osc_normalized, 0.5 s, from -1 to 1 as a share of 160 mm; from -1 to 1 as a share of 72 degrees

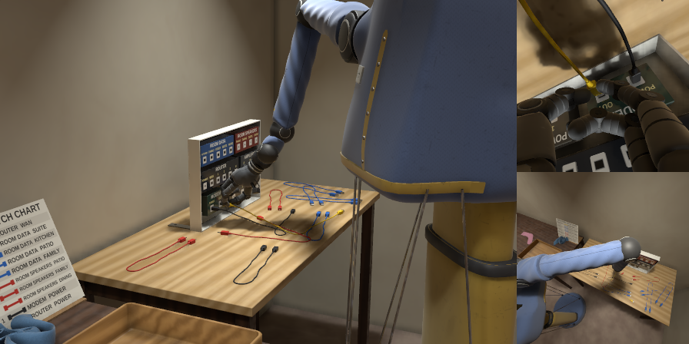R 368 -908 905, 53 -38 -76, 81 49 33, 0, tips 0 -28 167, 15 -1 170, -15 -25 119. Base. Camera 657 1393 1573, -17 -96 -23, -98 18 0

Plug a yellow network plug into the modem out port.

[0.038, -0.033, -0.005, 0.001, 0.004, -0.003, 1.00, 0.000, 0.000, 0.000, 0.000, 0.000, 0.000, 0.000, 0.000, 0.000, 0.000, 0.000, 0.000]
